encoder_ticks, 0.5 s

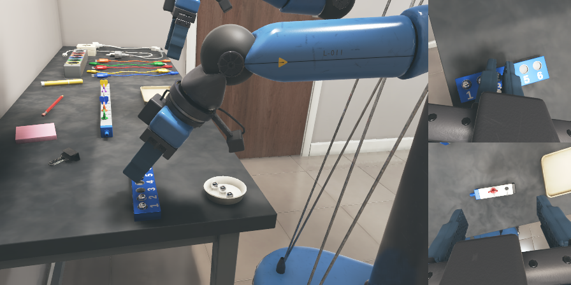R joints 0 0 112 1 -96 -4, 485 -214 915, 27 2 -96, 7 -100 0, 94. L joints -6 -3 87 7 -49 -12, 534 146 792, 56 -15 -81, -26 -97 0, 11. Torso joints 745. Camera 478 622 1049, -11 -91 -40, -99 10 6
2052,2047,3322,2059,954,2003,94,1979,2017,3032,2130,1491,1912,11,745

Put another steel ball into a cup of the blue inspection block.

2052,2047,3321,2059,954,2003,94,1980,2026,2984,2134,1529,1904,15,745
